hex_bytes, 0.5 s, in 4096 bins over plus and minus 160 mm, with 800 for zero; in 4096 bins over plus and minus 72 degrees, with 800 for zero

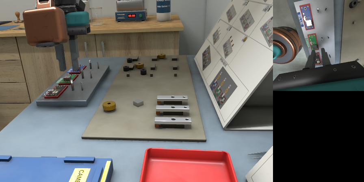R -170 171 587, -1 100 -5, 100 1 -3, 19. Camera 230, -2 38 92, 100 5 0

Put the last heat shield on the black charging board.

44DCC38127ED836546CBA
